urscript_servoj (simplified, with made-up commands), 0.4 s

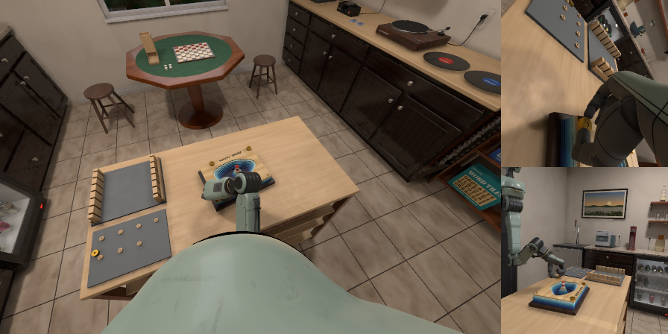R joints 8 -1 123 39 -99 -79, 495 69 62, 32 -3 -95, 19 98 4, 8, tips 22 37 129, 24 75 130, 8 53 90, -14 48 80. Torso joints 625. Base. Camera 101 -11 796, 59 -9 -80, -15 -99 0
servoj([0.1440, -0.0149, 2.1474, 0.6725, -1.7230, -1.3762])
rq_move(238)
set_thumb([0.022, 0.037, 0.129])
set_index([0.024, 0.075, 0.130])
set_middle([0.008, 0.053, 0.090])
set_ring([-0.014, 0.048, 0.080])
set_torso([0.625])
set_base([0.000, 0.000, 0.0000])

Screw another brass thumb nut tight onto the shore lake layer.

servoj([0.0499, -0.0866, 2.2367, 0.3978, -1.5577, -0.7648])
rq_move(255)
set_thumb([0.023, 0.044, 0.125])
set_index([0.025, 0.068, 0.127])
set_middle([0.008, 0.053, 0.084])
set_ring([-0.013, 0.049, 0.075])
set_base([0.000, 0.000, -0.0004])
